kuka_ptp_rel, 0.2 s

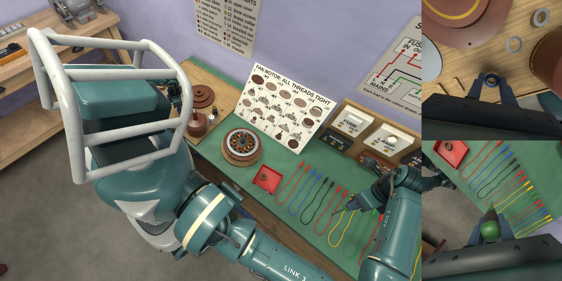R joints 118 83 -111 92 -86 97 -54, 401 -508 272, 0 0 -100, 89 -46 0, 29. L joints 59 70 -83 102 -105 70 2, 401 370 48, 0 0 -100, -54 -84 0, 34. Torso joints 448. Base. Camera -10 -288 928, 36 37 -85, 67 -74 -3

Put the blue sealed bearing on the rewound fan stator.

R: PTP_REL {A1 -0.01, A2 0.01, A3 -0.01, A4 -0.04, A5 0.00, A6 -0.02, A7 -0.05}
R: GRIP(0.4)
L: PTP_REL {A1 1.58, A2 -0.19, A3 0.94, A4 2.46, A5 0.40, A6 2.88, A7 1.15}
L: GRIP(25.7)
